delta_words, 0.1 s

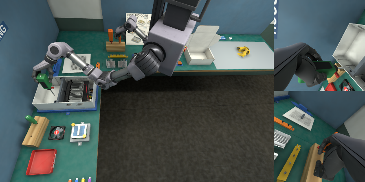R -89 901 1156, 0 100 1, -99 0 12, 8, tips 15 30 108, 22 62 110, 5 44 74, -11 40 66, -27 37 60. L -496 752 532, -1 84 -55, 100 -1 -3, 35, tips 16 -22 124, 23 -73 126, 5 -72 125, -13 -72 121, -32 -67 109. Base. Camera 1067, 7 84 54, 100 -8 0

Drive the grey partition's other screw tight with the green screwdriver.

R left 1 open 1t500499500i500500500m500500499r500500500l500500500 L left 5 up 6 away 52 cw 3 close 15t506449473i498532488m500517494r501506498l500503500 B500500500
